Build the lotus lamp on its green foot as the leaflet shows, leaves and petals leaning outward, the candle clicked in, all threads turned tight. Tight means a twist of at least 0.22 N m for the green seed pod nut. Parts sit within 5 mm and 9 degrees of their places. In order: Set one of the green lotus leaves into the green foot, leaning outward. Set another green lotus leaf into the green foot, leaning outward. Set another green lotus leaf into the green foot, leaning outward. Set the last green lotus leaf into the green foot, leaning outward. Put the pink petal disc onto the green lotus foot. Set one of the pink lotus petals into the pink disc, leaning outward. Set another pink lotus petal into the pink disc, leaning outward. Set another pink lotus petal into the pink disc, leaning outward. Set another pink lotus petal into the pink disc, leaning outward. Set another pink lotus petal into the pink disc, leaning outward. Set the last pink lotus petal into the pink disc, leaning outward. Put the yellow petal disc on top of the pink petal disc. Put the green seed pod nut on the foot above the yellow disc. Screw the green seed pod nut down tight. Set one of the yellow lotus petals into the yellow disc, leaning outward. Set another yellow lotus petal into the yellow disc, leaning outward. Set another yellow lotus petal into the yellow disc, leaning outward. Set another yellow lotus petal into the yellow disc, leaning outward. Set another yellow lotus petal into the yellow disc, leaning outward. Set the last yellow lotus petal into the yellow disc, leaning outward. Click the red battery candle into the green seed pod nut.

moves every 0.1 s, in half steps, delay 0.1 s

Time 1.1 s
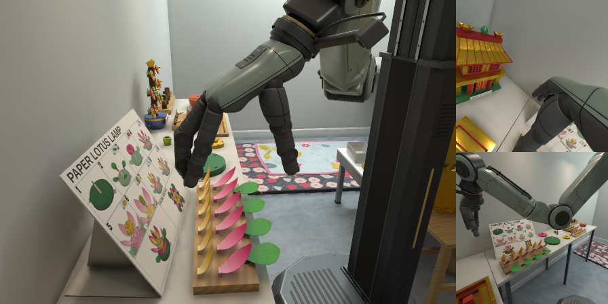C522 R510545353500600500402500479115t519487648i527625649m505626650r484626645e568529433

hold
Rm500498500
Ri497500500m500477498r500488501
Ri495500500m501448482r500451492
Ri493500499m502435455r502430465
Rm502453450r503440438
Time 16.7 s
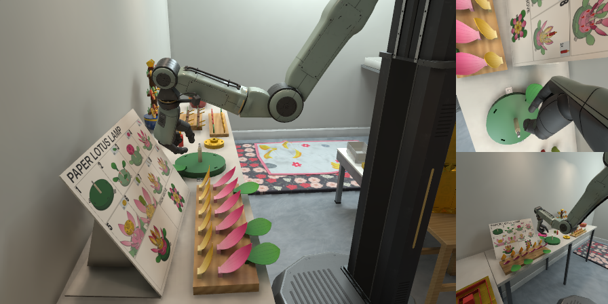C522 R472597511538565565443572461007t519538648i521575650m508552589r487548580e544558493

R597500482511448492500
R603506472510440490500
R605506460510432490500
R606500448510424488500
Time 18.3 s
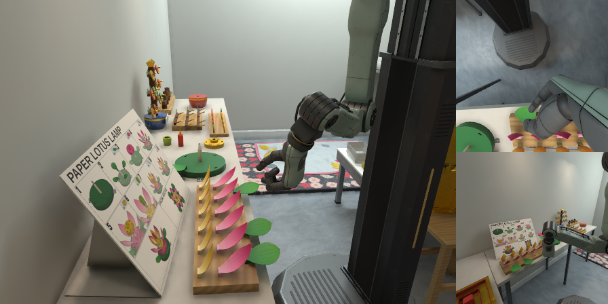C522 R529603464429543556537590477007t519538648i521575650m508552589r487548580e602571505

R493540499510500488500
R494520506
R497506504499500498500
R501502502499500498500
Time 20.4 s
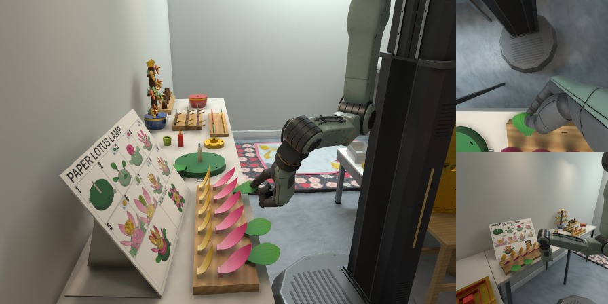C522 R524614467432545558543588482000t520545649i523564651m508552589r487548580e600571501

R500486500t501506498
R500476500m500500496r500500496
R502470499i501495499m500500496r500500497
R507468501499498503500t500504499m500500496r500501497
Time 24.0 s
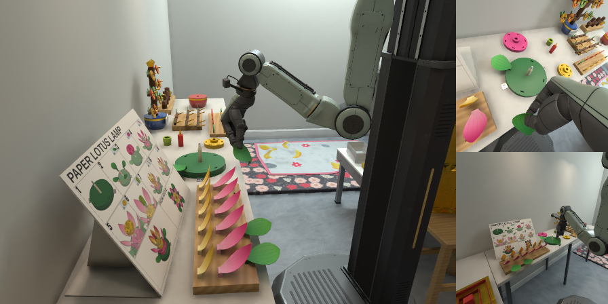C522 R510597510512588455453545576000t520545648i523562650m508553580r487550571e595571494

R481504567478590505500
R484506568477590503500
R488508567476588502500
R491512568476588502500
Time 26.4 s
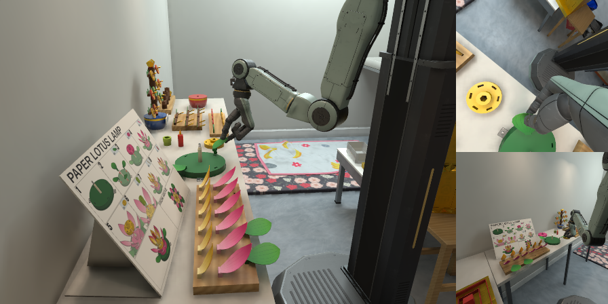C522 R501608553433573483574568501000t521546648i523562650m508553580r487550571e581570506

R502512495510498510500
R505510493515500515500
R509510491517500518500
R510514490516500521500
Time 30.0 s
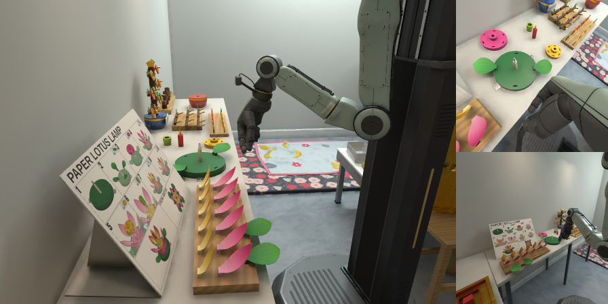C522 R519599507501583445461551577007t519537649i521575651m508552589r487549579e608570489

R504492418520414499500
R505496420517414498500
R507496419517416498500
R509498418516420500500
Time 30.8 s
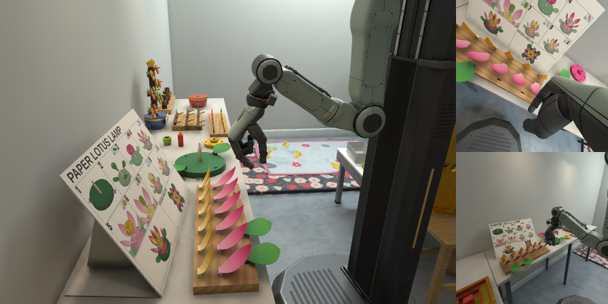C522 R524597476539592501408539503007t519537649i521575651m508552589r487549579e604571496

hold
hold
hold
R504502466507466501500
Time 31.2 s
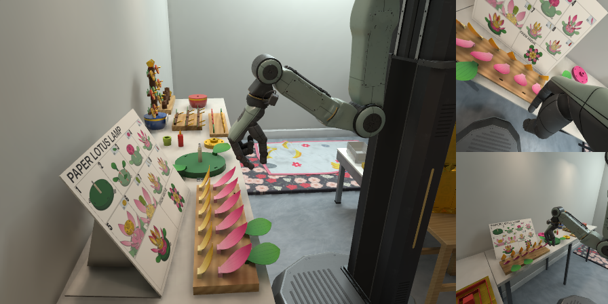C522 R524597476539592500408539502007t519537649i521575651m508552589r487549579e604571496

R511502431516432500500
R515502417521422500500
R518502418520420503500
R519502417519416501500
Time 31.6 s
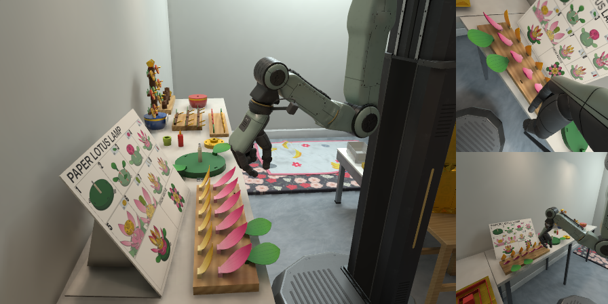C522 R526598464532590529416541465007t519537649i521575651m508552589r487549579e600571497

R520504419519414501500
R522506418520414503500
R523508415520412503500
R524510417522410504500
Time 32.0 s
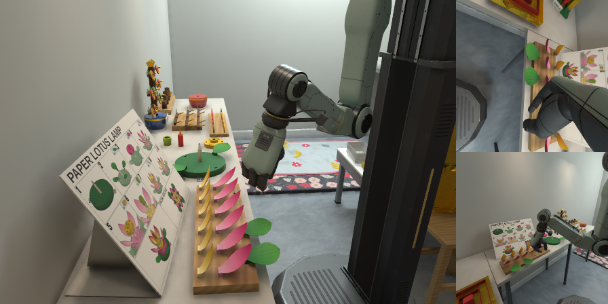C522 R529598447501583555451549428007t519537649i521575651m508552589r487549579e595571494

R525510419522410504500
R526512421522410504500
R526514421523410506500
R523518424522410507500
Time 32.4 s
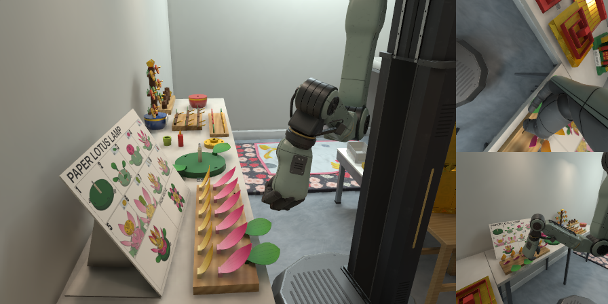C522 R533600429458571556503563422007t519537649i521575651m508552589r487549579e591571489

R523520424523410508500
R522520427523410508500
R520522431524412510500
R515524435522416511500
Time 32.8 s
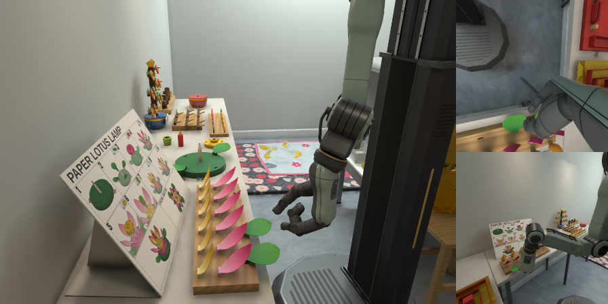C522 R536604412424559527543577453007t519537649i521575651m508552589r487549579e591571484

R506526443518428508500
R496524459514448506500
R490518478508472502500
R491512491503488501500
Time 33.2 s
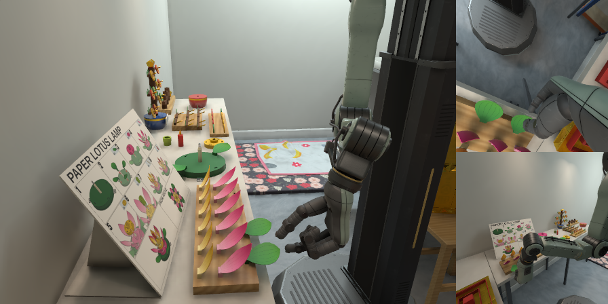C522 R536609399415552496552584487007t519537649i521575651m508552589r487549579e591571482

hold
hold
hold
hold
hold
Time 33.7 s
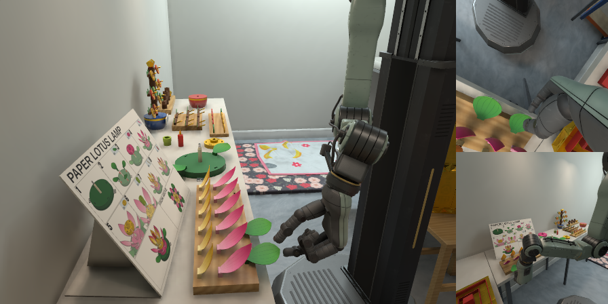C522 R535610399415552494552584489007t519537649i521575651m508552589r487549579e591571482

R488508499t500503500i500495500
R478516496t500505500i500493500
R478518496t500505500i500493500
R483514498t500505500i501493500
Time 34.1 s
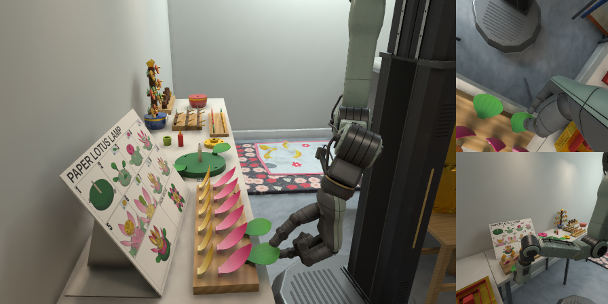C522 R532613398415552494552584489002t519540649i521570651m507552589r487549579e591570481

R490508498t500505500i501493499
Rt500505500
Rt500505500
Rt500502499i500497499
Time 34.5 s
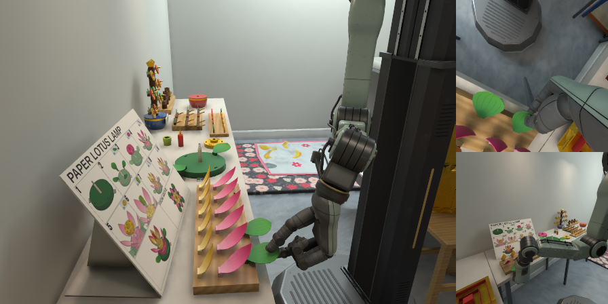C522 R530614398415552494552584488000t519545649i522563650m507552589r487549579e590570480

Rt501505498i501494498m500500497r500500497
Rm501500496r500500496
Ri501494498
R501498502m500500496r500500497
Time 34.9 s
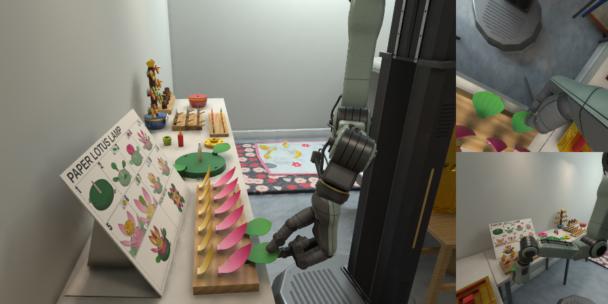C522 R530614398415552494552584488000t520546649i522563650m508552586r487549576e590570480

R500492500m500500496r500500497
R502486499m500500496r500501497
R502476499
R500470500m500501498r500501498
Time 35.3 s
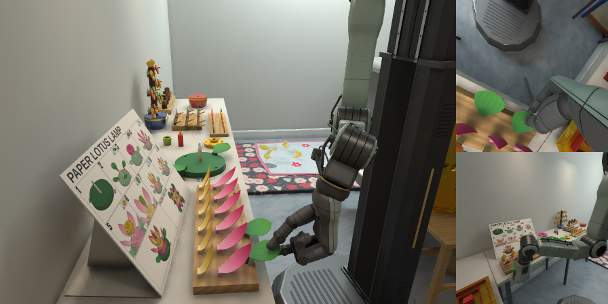C522 R531612398415552494552584489000t520546649i522563650m508553582r487549573e590570480

R505468502
R512468501500500500500
R523464501
R529456503
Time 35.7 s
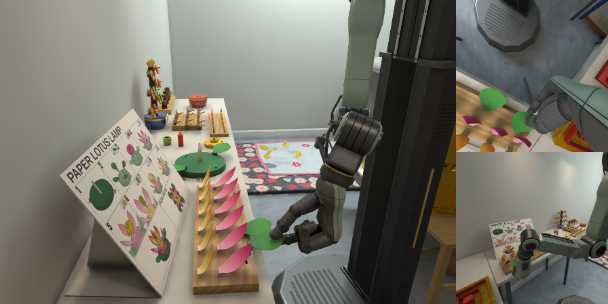C522 R533605398415552493553584489000t520546649i522563650m508553580r487550571e590570480

R521444509500502500500
R506436520499504498500
R489446544500510496500
R476464574500516496500
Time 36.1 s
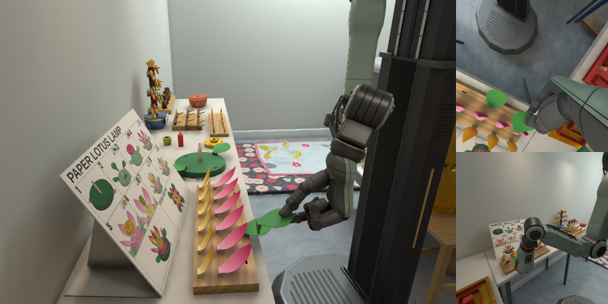C522 R536592401415553494553584487000t520546649i522563650m508553580r487550571e590570479

R468482597497520495500
R463492610497524495500
R462498615499524494500
R463502613499524494500
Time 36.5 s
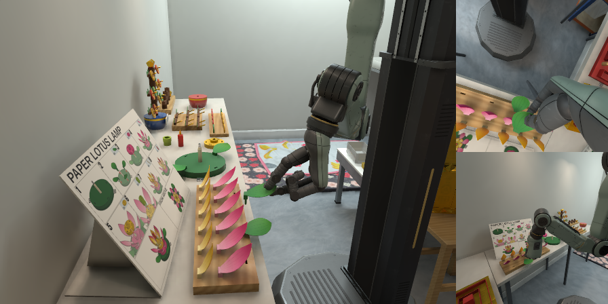C522 R529589423418557505555580477000t520546649i522563650m508553580r487550571e592571488

R463506610499524494500
R463508610499524494500
R465508605499524494500
R469510598499522494500
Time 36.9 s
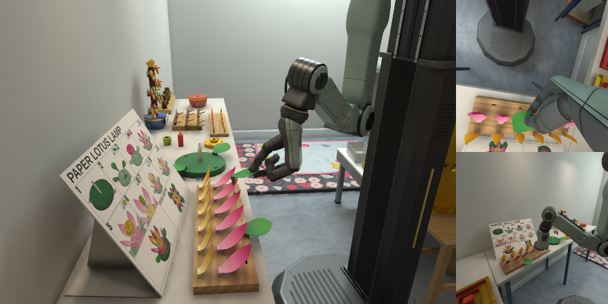C522 R522590448424562518555576466000t520546649i522563650m508553580r487550571e598571498

R468512594500520496500
R468512594500520496500
R469512591499520494500
R469514591499520494500
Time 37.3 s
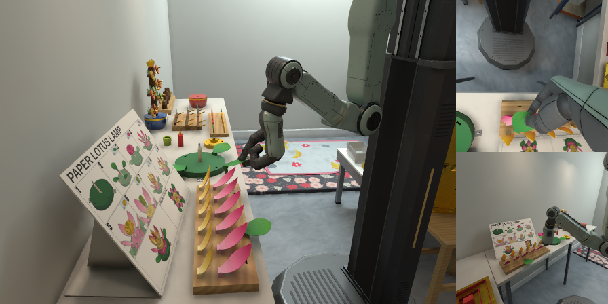C522 R515593469430566527553573457000t520546649i522563650m508553580r487550571e603571499

R468518594500520496500
R468520594500520496500
R468522594499520494500
R469526591499520494500
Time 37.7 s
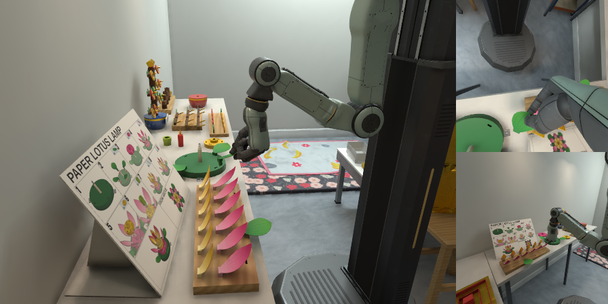C522 R509597490438570535549570448000t520546649i522563650m508553580r487550571e603571496

R471532581500516496500
R478532561501512497500
R489526531502508499500
R497518511
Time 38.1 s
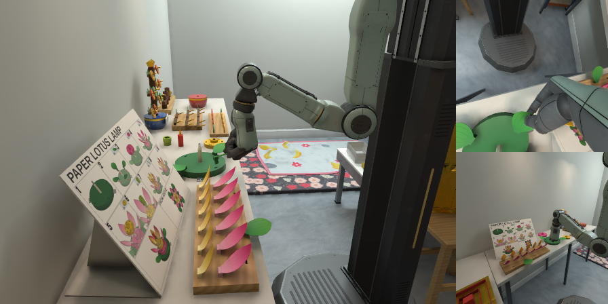C522 R504603505445573541546567442000t520546649i522563650m508553580r487550571e598571494

hold
R500502500
hold
hold
hold
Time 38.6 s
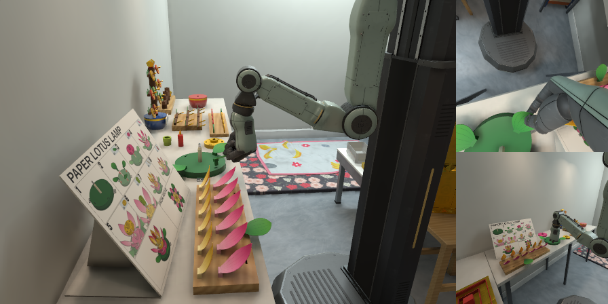C522 R504605506445572542545568442000t520546649i522563650m508553580r487550571e598571494

R497498504492498489500
R493494508487496480500
R493498508490496485500
R497504504
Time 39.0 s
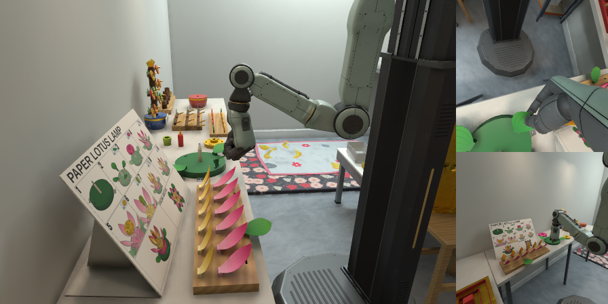C522 R503604507450579536552560439000t520546649i522563650m508553580r487550571e593571494

R499508498
R496514497
R498526496
R503536494
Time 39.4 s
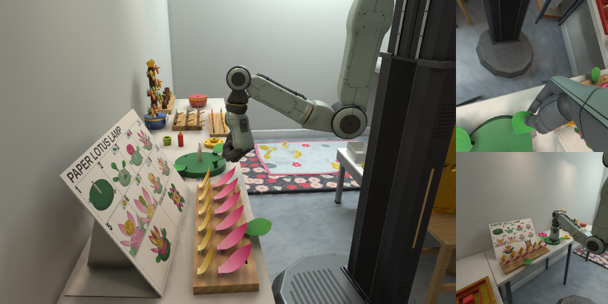C522 R503607507451580535552559439000t520546649i522563650m508553580r487550571e591571495

R504524495
hold
hold
hold
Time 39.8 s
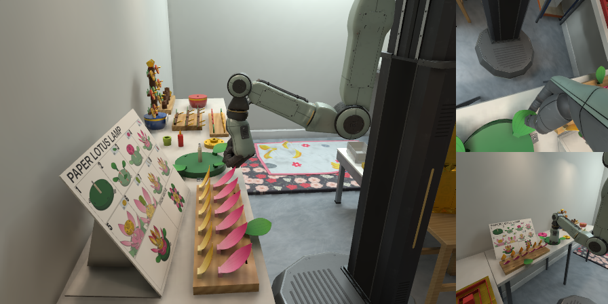C522 R503611506451580536552559439000t519546649i522563650m508553580r487550571e594571494

hold
R501512497t500503499i500497499
R501522497t500499500i500499500
Ri500501500
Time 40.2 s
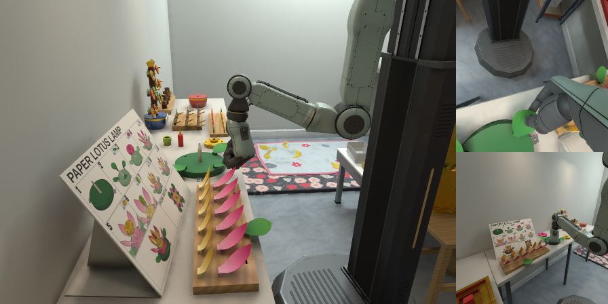C522 R504613506451580535553559439000t519545649i522564650m508553580r487550571e594571494

R500504500
R500500500499500498500t501500500i500500499
Ri500501500
Rt501496500i499505500
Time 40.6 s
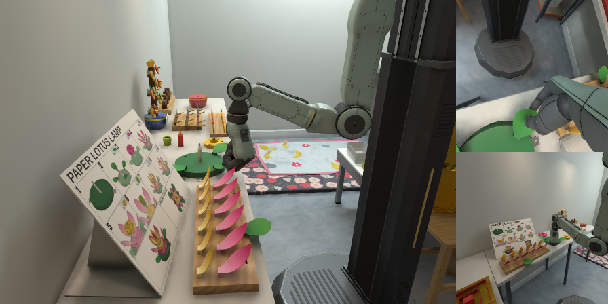C522 R503614505452580535553559439000t519543649i522565650m508553580r487550571e594571494

R500498500t501491499i499511499m500499504r500499504
R504492495t501491499m500499506r500499506
R510486490t500496500i499506500m500499506r500499506
R519480485t500501501m500499504r500500504
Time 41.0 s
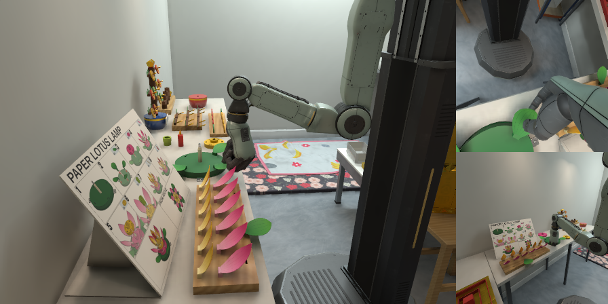C522 R504613505452580535553559439009t520535648i521575649m508552585r487549576e594571494

R524470481i500499501m500500503r500500503
R524458481501500506500t500502500i500499500m500500503
R521452484499500512500
R515458490499502514500
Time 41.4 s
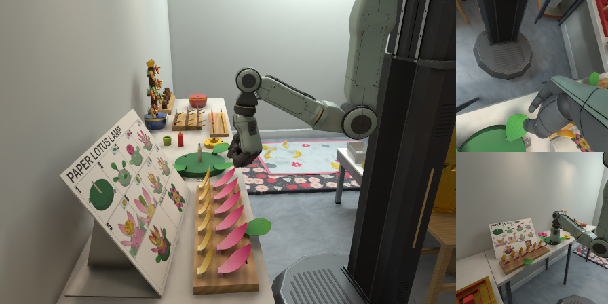C522 R509605501449578536551561439007t520537649i521575650m508552589r487549579e598571494

R506466494499502512500
R502482499
hold
R498500501
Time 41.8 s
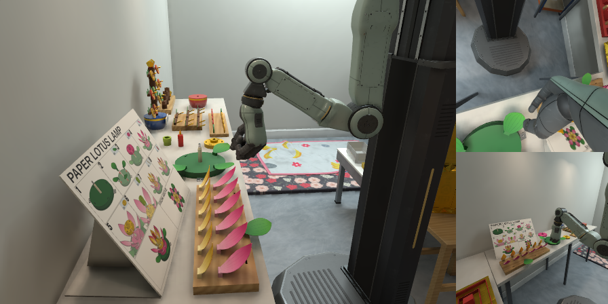C522 R510599500444575536546564438007t520537649i521575650m508552590r487549580e602571494

hold
B501500500
B509500500
B522500500
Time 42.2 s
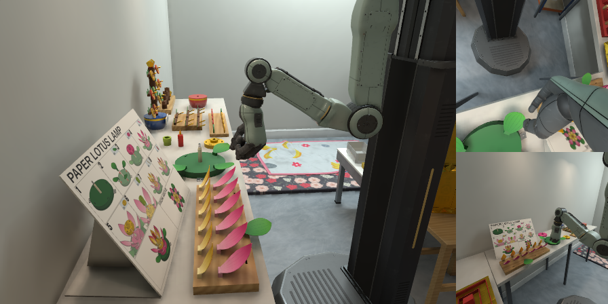C522 R510599500444575536546564438007t520537649i521575650m508552590r487549580e602571494

R495502498500500500500 B531500501
R492504498500500500500 B531500501
B522500501
hold
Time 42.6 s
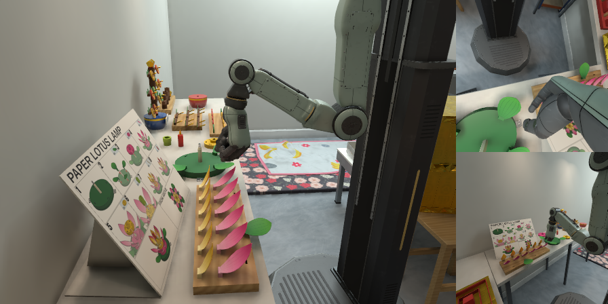C522 R497599497444575535546564438007t519537649i521575650m508552590r487549580e591571492

hold
hold
hold
hold
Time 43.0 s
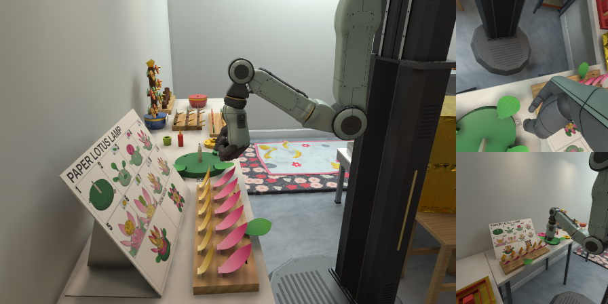C522 R498599497444575535546564438007t519537649i521575650m508552590r487549580e589571491

hold
hold
hold
hold
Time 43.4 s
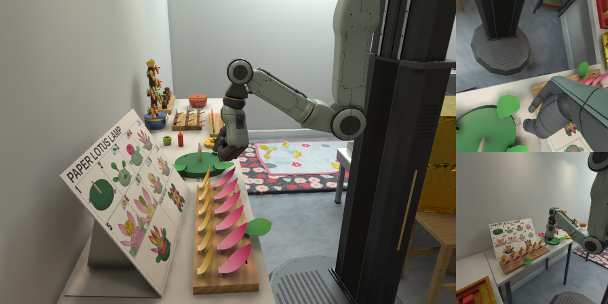C522 R497599497444575535546564438007t519537649i521575650m508552590r487549580e589571491

hold
R500490496500500504500
R502476487500498509500
R504466466501494511500
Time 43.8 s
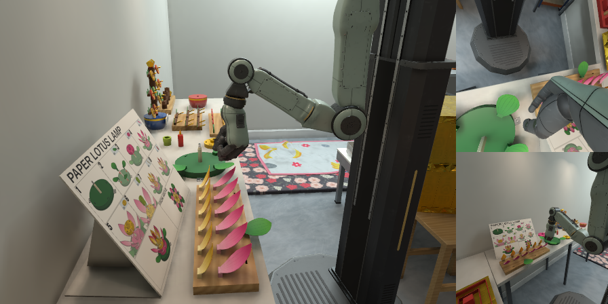C522 R497597496442574535545565438007t519537649i521575650m508552590r487549580e590571491

R504466444504492512500
R506474426505488509500
R510482417506484506500
R515490417507484505500
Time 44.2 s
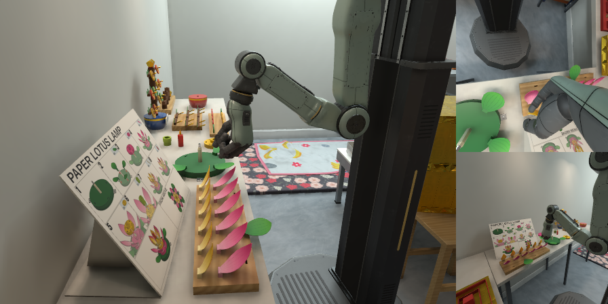C522 R498591482435568533544570444007t519537649i521575650m508552590r487549580e592571493

R519496417506484503500
R524500417505484502500
R527504420505484502500
R533506421505482502500
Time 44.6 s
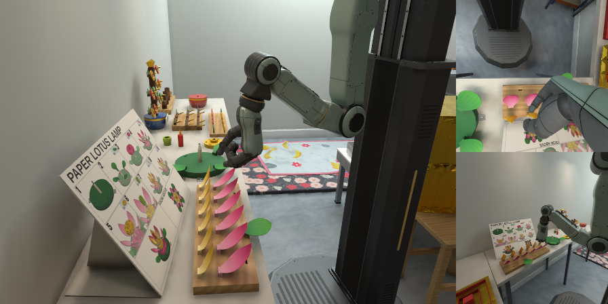C522 R502589464429564529548574454007t519537649i521575650m508552590r487549580e590571496

R537510421505482502500
R543512423508482502500
R548514425508482502500
R552516427508484502500
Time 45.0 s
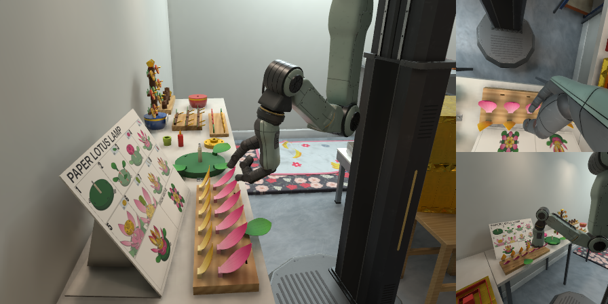C522 R511591447424561523552578465007t519537649i521575650m508552590r487549580e587571497

R555520430508484502500
R561526431510482502500
R565532436509482504500
R569540438506482506500
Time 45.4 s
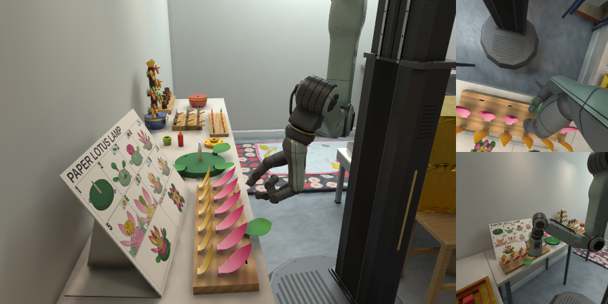C522 R524596431420557518553582478007t519537649i521575650m508552590r487549580e583571495

R565548447504484507500
R541554467500488504500
R518552483498492501500
R498538496
